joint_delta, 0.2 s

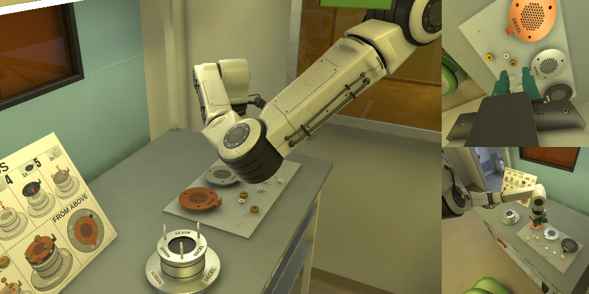R joints -44 51 91 109 -53 -101 -127, 687 -129 154, -1 0 -100, 91 -42 -1, 26. Torso joints 550. Base. Camera 397 835 688, 29 -85 -45, -95 -32 0

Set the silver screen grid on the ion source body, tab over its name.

R571458477457546506390500 B500500500
